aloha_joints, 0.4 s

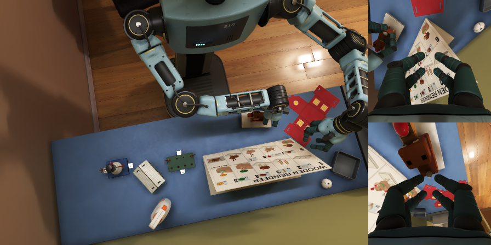R joints 69 -15 -85 73 61 -80 -63, 388 217 838, 13 23 -96, -87 50 1, 18, tips 19 -18 131, 19 17 131, -19 14 131, -19 -14 130. L joints 56 54 -35 98 -101 102 64, 516 285 970, 16 -22 -96, 86 51 3, 17, tips 18 17 131, 19 -16 131, -19 -17 131, -19 16 131. Torso joints 643. Base. Camera 529 -186 1869, -18 4 -98, 19 98 0
[0.976, 0.942, -0.615, 1.717, -1.767, 1.789, 1.110, 0.15, 0.018, 0.017, 0.131, 0.019, -0.016, 0.131, -0.019, -0.017, 0.131, -0.019, 0.016, 0.131, 1.205, -0.260, -1.479, 1.276, 1.059, -1.392, -1.103, 0.16, 0.019, -0.018, 0.131, 0.019, 0.017, 0.131, -0.019, 0.014, 0.131, -0.019, -0.014, 0.130, 0.643, 0.000, 0.000, 0.000]

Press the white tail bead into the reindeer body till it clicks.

[0.976, 0.942, -0.615, 1.717, -1.767, 1.789, 1.110, 0.15, 0.018, 0.017, 0.131, 0.019, -0.016, 0.131, -0.019, -0.017, 0.131, -0.019, 0.017, 0.131, 1.214, -0.261, -1.469, 1.280, 1.065, -1.404, -1.103, 0.17, 0.019, -0.017, 0.131, 0.019, 0.018, 0.131, -0.019, 0.016, 0.131, -0.019, -0.017, 0.131, 0.643, 0.000, 0.000, 0.000]
